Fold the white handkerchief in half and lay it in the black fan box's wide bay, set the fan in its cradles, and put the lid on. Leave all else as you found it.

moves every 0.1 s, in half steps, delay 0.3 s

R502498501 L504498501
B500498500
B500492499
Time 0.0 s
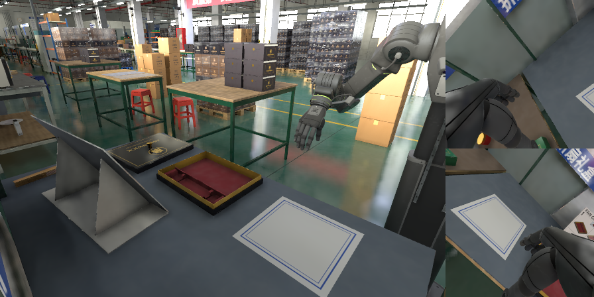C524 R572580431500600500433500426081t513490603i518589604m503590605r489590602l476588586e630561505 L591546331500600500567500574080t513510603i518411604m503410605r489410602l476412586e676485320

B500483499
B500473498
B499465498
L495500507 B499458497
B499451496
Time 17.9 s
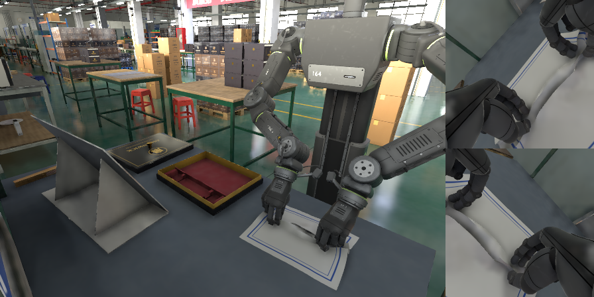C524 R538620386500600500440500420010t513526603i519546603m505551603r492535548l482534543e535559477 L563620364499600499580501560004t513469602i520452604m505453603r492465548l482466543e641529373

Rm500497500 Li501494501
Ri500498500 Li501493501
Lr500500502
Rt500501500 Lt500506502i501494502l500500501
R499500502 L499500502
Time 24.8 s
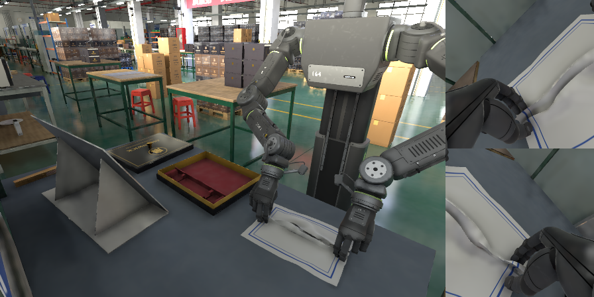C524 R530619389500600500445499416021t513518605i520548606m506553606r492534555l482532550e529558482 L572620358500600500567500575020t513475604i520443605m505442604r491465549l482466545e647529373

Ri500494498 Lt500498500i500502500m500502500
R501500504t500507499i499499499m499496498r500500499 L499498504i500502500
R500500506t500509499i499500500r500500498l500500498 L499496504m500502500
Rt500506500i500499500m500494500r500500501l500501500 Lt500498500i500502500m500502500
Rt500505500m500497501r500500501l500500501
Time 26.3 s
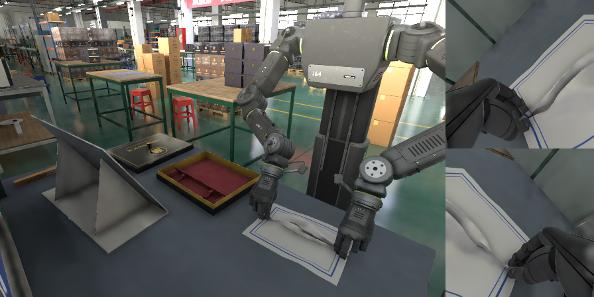C524 R530619389500600500445499416000t513530605i521540605m506542607r492534556l482532550e529558482 L571619358500600500567500575006t513468603i520450605m505448605r491465549l482466545e647529373

Ri499496499
Ri499497499l501500498 Lt500499500i500501500
Rr500500498l500500498 Lm500501500
Rr500500498l500500498
hold
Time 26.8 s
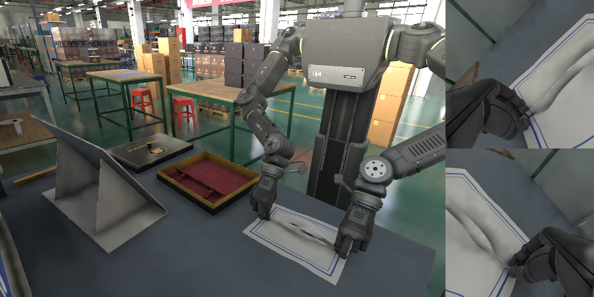C524 R530619389500600500446500416000t512531606i520540605m505541606r492533553l483533548e529558482 L571619358500600500567500575004t513467603i520452605m505449605r491465549l482466545e647529373

Rr500501498l500501499 Lt500499500i500501500
Rl500501499 Lm500501500
R501496504 L499494502
R501486504r500501499l500501499 L499484502
R501474504 L499472504t500499500i500501500
R499458502 L501458504m500501500
R499452502 L501452504
R499454502 L501454503
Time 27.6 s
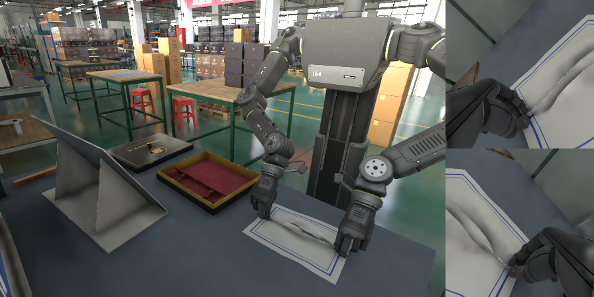C524 R530618389500600500445500416000t512531606i520540605m505541606r492535550l482534545e529558482 L571618358500600500567500575001t513466603i520453605m505451605r491465549l482466545e647529373

R501464503 L501464503t500499500i500501500
R499478502
Lm500501500
Lt500499500i499501500
hold
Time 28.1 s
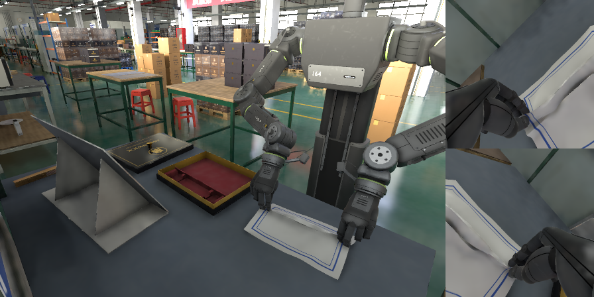C524 R530610389500600500445499416000t512531606i520540605m505541606r492535549l482534545e526556483 L571610358500600500567500575000t513465603i520454605m505452605r491465549l482466545e650524371

hold
Li500502499m500501499
Lt500498499
hold
hold
Lt500498500
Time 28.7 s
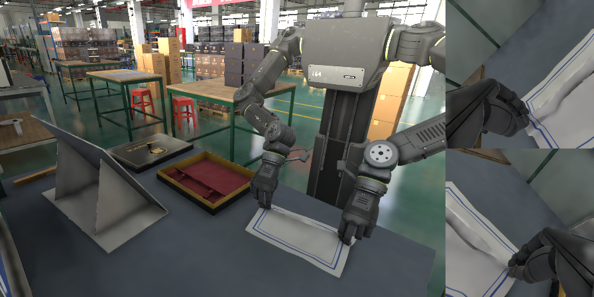C524 R530610389500600500445500416000t512531606i520540605m505541606r492535549l482534545e526556483 L571610358500600500567500575000t513465603i519454605m505452605r491465549l482466545e650523371

hold
hold
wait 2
R501482503 L499480502
R501462503 L499460502
R501432503 L499432502
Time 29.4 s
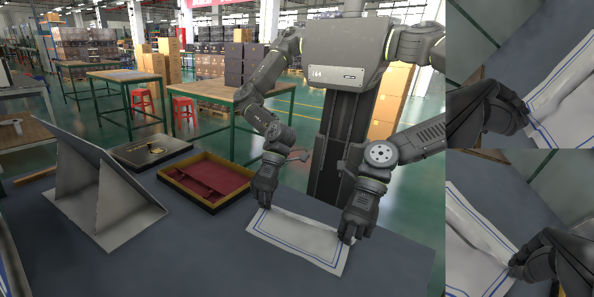C524 R530610389500600500445500416000t512531606i520540605m505541606r492535549l482534545e526556483 L571610358500600500567500575000t513464603i520454605m505453604r491465549l482466545e650523371

R499410504e472468497 L501412504m500501500
R499394504e465454492 L501396504
R497390508e454438493 L499390508
R490398528e442428508 L488398528500502500500
R479412554500502500500e430422531 L475412553
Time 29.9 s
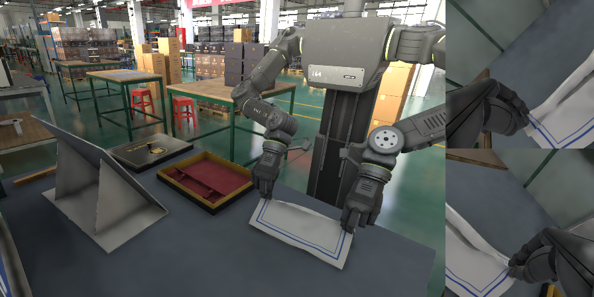C524 R530599389500600499445499416000t512531606i520540605m505541606r492535549l482534545e524554483 L571599358500600499567501575000t513464603i520454605m505453604r491465549l482466545e653519371

R466442588e419422563 L461442584500504500500
R455468613501504498500e417420586 L449468605500506500500
R447488628501506498500e426428604 L442488620500506500500
R445496633 L440496623500506500500
R447500634503506499500 L442498626500506500500
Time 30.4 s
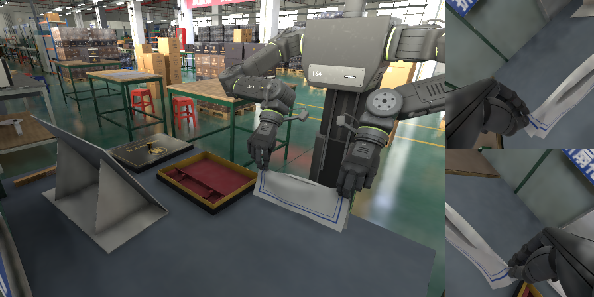C524 R527582398499600499445498417000t512531606i520540605m505541606r492535549l482534545e511540487 L567581367499600499568501574000t513464603i520454605m505453604r491465549l482466545e654511370

R449500635503506499500 L442498624500506500500e387496514
R449500635503506499500 L442500626502506501500e371476525
R448500632503506499500 L442498624502506501500e359454536
R447500634503506499500 L442498624500506500500e355438552
R448502632503506499500 L442498624501506498500e354432568
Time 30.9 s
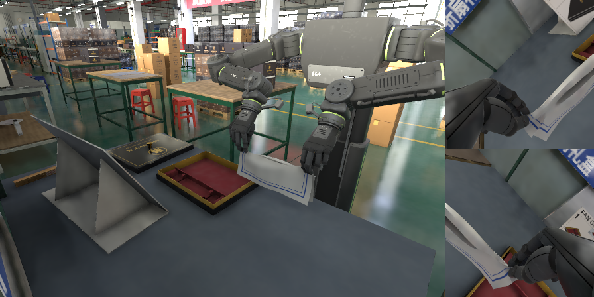C524 R516581424499600499442498419000t512531606i520540605m505541606r492535549l482534545e499530511 L555581391499600499571501571000t513464603i520454605m505453604r491465549l482466545e636513370

R450500633503506499500 L443498622500506500500e363446579
R450500633501506498500 L443498622500506500500
R451498631501506498500 L446498621500506500500
R451498629500506500500 L446498621500506500500e404500588
R454498622502506501500 L448498613502506501500e419514582
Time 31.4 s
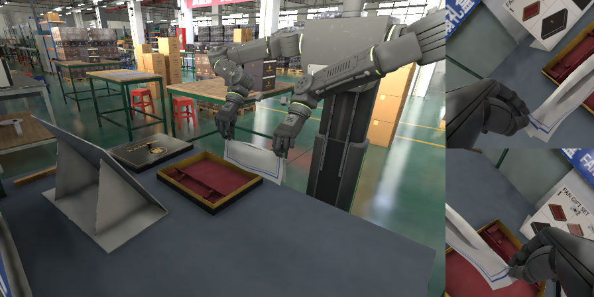C524 R504581450500600499438499421000t512531606i520540605m505541606r492535549l482534545e499524539 L542581416500600500573501568000t513464603i520454605m505453604r491465549l482466545e607502381

R460498611502506501500 L453498604502506501500e435534571
R467498588 L462498584e458552549
R476498564 L475498561e474550533
R487498538 L486500535e484532522
Le492516512
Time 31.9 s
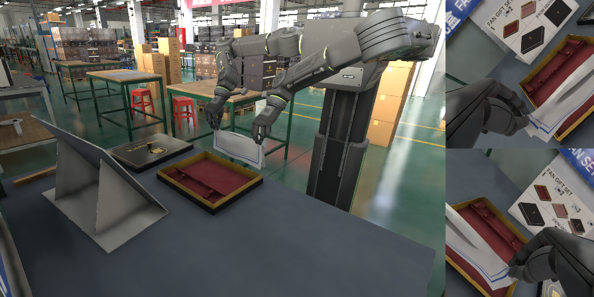C524 R494581475500600499435500424000t512531606i520540605m505541606r492535549l482534545e508514564 L530581439500600500576500565000t513464603i520454605m505453604r491465549l482466545e588502397

hold
R502500501500502500500
hold
hold
hold
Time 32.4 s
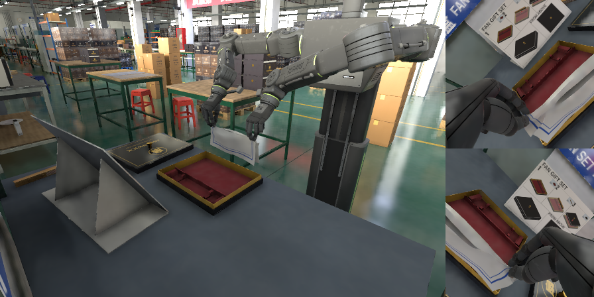C524 R491581482500600500435500424000t512531606i520540605m505541606r492535549l482534545e513510570 L527581445500600500576500564000t513464603i520454605m505453604r491465549l482466545e584509401

hold
R504498499
R505498498 L505498498
hold
L505498498
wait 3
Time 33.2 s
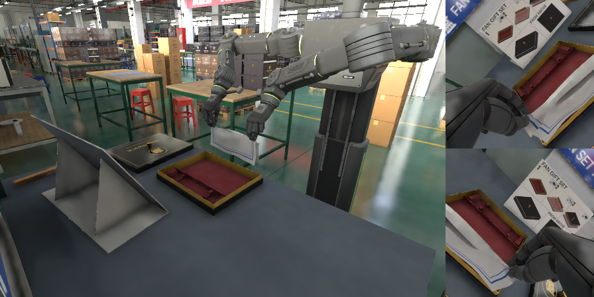C524 R491581481500600500434500425000t512531606i520540605m505541606r492535549l482534545e513510570 L527581445500600500576500564000t513464603i520454605m505453604r491465549l482466545e584509401

R503516499 L503516499e503520499
R503534497 L503534499e501540503
R498558493500498500500 L498560493e506568502
R492572487 L491576489e512586502
R477568475 L477572475e520592498
R463556460 L465558460e520576498
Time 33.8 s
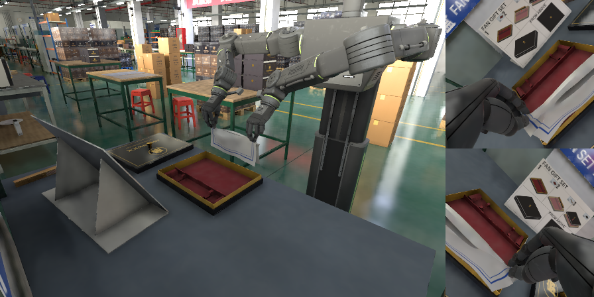C524 R491583481500600500434500425000t512531606i520540605m505541606r492535549l482534545e512511569 L527583445500600500576500564000t513464603i520454605m505453604r491465549l482466545e585511401

R452544450 L454546448497502501500e516560501
R447536446 L449538444e511542504
R449536446 L449538446e512546508
R452538450 L452540450499500502500e510546514
R455542453 L455542453e511554518
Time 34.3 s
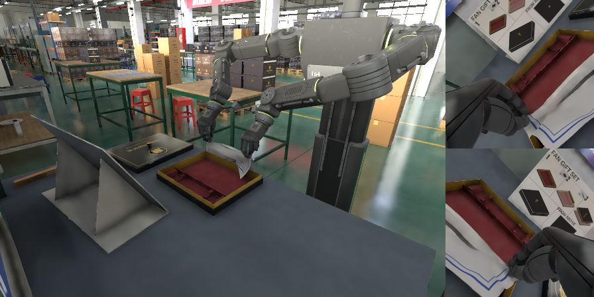C524 R486596475501600500435500424000t512531606i520540605m505541606r492535549l482534545e507518561 L522596439501600500577500564000t513464603i520454605m505453604r491465549l482466545e588526401

R458544456 L458544456e510558525
R462546462 L463546460e511560529
R469544468 L467546465e510556533
R475542474 L476544471e507548534
R481538481 L482542479e504534531
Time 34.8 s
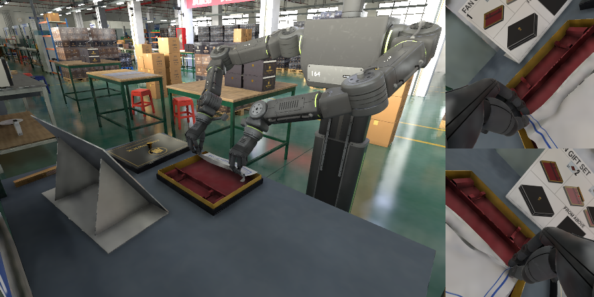C524 R476605465501600500435501424000t512531606i520540605m505541606r492535549l482534545e503525549 L512604429501600499577500564000t513464603i520454605m505453604r491465549l482466545e590536403

R486536485 L488538485e498526529
R491532489 L491534489
R496522492 L494522492
hold
R503502499
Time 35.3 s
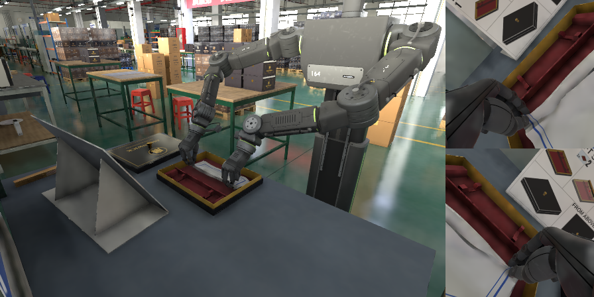C524 R470614460501600500435500424000t512531606i520540605m505541606r492535549l482534545e501530540 L507614424501600500577500564000t513464603i520454605m505453604r491465549l482466545e591545410

R502498501501500503500
R502498501
hold
hold
hold
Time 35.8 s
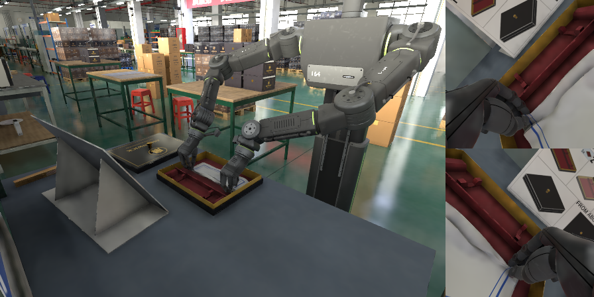C524 R469617459500600500435500424000t512531606i520540605m505541606r492535549l482534545e501532538 L505617423500600499577500564000t513464603i520454605m505453604r491465549l482466545e591546412

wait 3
Rt501506498i499500500m500499499r500500501l500500501 Lt500501500i500499500m500498500r500500501l500500501
Rt500498499i501509502m500508500r500500502l500500502 Lt500508501i500494501m500494501r500502503l501501502
Rt500492499i500514501m500515500r500499506l500499504 Lt500513501i500490501m500491501r500501503l501502503
Rt500490499i501516500m500516499r500499505 Lt500512501m500492501l500501504
Ri500512500m500510500 Lr500500502l500500503
Rt500496500i500506499l501499502
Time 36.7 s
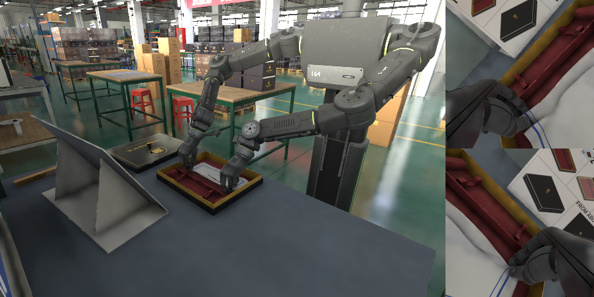C524 R469617459500600500435500424000t513531605i520544606m505544606r492535551l482534546e501532538 L505617423500600499577500564005t513468604i520451605m505450605r491466551l482467546e591546412

Rm500501500 Lr500500502
Lr500500502
hold
R504496499 L504496499
R504482499 L503480499
R502462501 L503460499
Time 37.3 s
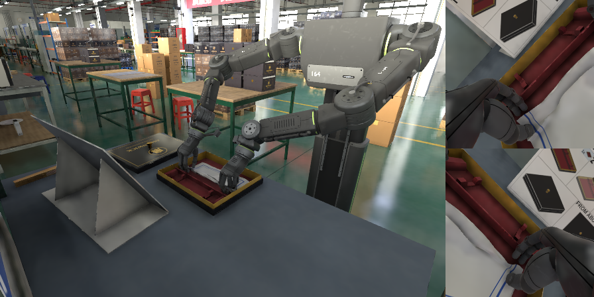C524 R469617459500600500435500424023t513522605i520557605m505557605r492534555l482532550e501532538 L505617423500600499577500564021t513478605i520444606m505443605r491466555l482467550e591546411

R501436503498502499500 L507434498
R497418508498508499500t500498500i500502500m500502500 L517414493e506456451
R493424519495518502500t500492500i500507500m500507500 L546418471e520438422
R484444533492532504500i500507500m500507500 L578438451500498500500e538424403
R479470543490540505500 L606464431e564438395
R475484548487544506500 L620478421503496499500e588462399
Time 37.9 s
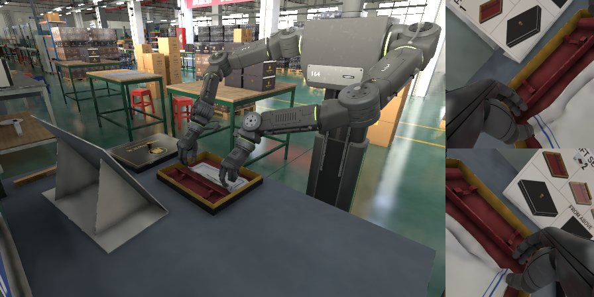C524 R469609459500600500434499425023t513522605i520557605m505557605r492534555l482532550e501528541 L506608422500600499577501564021t513478605i520444606m505443605r491466555l482467550e591543407

R474494550487546506500m500501500 L625484418503496499500e603478409
R472496550487546506500 L627486419503496499500e613482418
R474498550489548507500 L627486419501496498500e618480429
R474498550489548507500 L627488419501496498500e621474436
R475498548489548507500 L627488419501496498500e626474446
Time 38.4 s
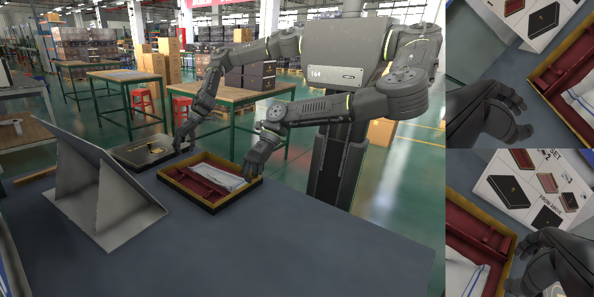C524 R464602467496600493417493445038t513514605i520564605m505564605r492534555l482532550e503526549 L525600410499600499576501565021t513478605i520444606m505443605r491466555l482467550e605532387

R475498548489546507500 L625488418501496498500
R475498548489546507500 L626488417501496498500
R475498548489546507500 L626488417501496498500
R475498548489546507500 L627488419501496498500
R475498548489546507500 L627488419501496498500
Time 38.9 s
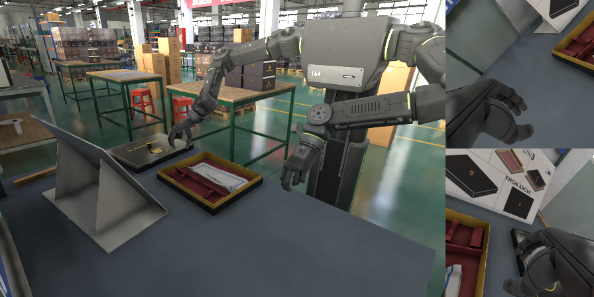C524 R458602476489599487404486476038t513514605i520564605m505565605r492534555l482532550e505526553 L550597394499600500574501567021t513478605i520444606m505443605r491466555l482467550e630527374

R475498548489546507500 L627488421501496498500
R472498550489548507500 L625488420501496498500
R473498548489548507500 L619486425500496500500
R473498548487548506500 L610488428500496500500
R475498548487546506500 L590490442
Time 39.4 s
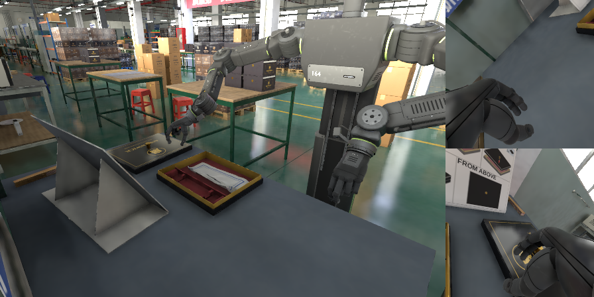C524 R452601486480597484402482509038t513514605i520564605m505565605r492534555l482532550e506527554 L575594377500600500572500569021t513478605i520444606m505443605r491466555l482467550e659521372

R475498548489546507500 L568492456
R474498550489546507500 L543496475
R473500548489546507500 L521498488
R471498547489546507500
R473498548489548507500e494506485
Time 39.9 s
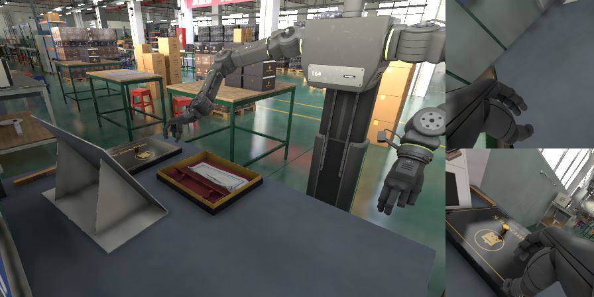C524 R446601495472595484410480539038t513514605i520564605m505565605r492534555l482532550e506528554 L595592365499600500571500571021t513478605i520444606m505443605r491466555l482467550e681515378

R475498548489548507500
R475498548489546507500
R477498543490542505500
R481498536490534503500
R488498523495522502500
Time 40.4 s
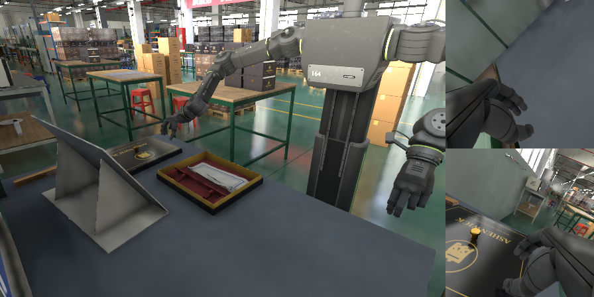C524 R439601505462592488431481570038t513514605i520564605m505565605r492534555l482532550e506530552 L599592363500600500571500571021t513478605i520444606m505443605r491466555l482467550e683514379

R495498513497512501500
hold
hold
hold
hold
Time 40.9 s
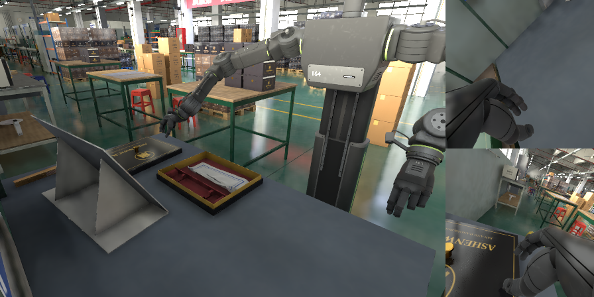C524 R435601512458590491448484584038t513514605i520564605m505565605r492534555l482532550e505531550 L599592363500600500571500571021t513478605i520444606m505443605r491466555l482467550e683514379

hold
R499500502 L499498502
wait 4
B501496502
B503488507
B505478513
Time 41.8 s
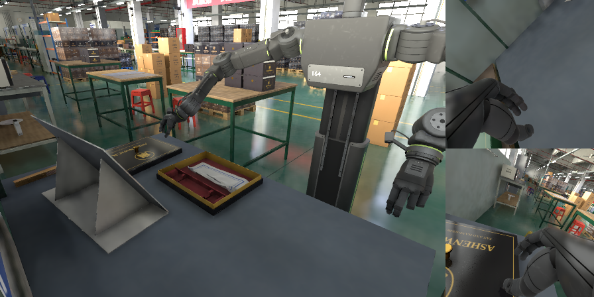C524 R435601512458590491449484585038t513514605i520564605m505565605r492534555l482532550e505531550 L598592363500600500571500571021t513478605i520444606m505443605r491466555l482467550e683514379

L496498505 B507468519
B509460524
B511452528
B513445532
B515440535
